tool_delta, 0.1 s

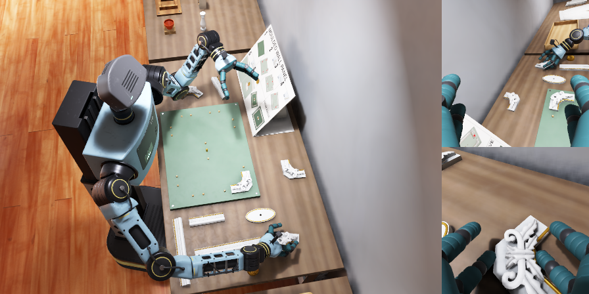R 254 1456 496, 66 54 52, 62 0 -78, 72, tips 19 -44 131, 19 44 131, -19 31 131, -19 -30 132. L 84 1137 975, 56 30 -77, -83 24 -51, 112, tips 19 66 131, 19 -66 131, -19 -66 131, -19 66 131. Base. Camera 1486, 1 85 53, 100 -1 0

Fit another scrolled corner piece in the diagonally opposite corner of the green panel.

R502500499500500500501t500500501i500500500m500481495r500519495 L500500500 B500500500
